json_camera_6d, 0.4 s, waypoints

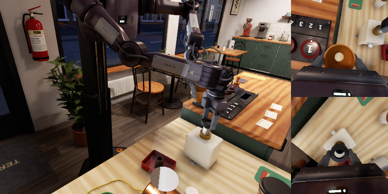R 267 106 722, -5 90 44, 16 44 -88, 57. L 289 -18 924, 25 95 18, -66 30 -69, 84. Base. Camera 595, 5 -90 -44
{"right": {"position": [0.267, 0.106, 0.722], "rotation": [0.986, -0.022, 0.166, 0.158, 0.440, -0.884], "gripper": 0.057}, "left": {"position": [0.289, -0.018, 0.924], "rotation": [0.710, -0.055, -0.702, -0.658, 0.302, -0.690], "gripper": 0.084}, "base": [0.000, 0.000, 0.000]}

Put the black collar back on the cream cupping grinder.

{"right": {"position": [0.267, 0.121, 0.728], "rotation": [0.986, -0.028, 0.163, 0.158, 0.436, -0.886], "gripper": 0.048}, "left": {"position": [0.289, -0.018, 0.925], "rotation": [0.712, -0.045, -0.701, -0.658, 0.306, -0.688], "gripper": 0.079}, "base": [0.000, 0.000, 0.000]}
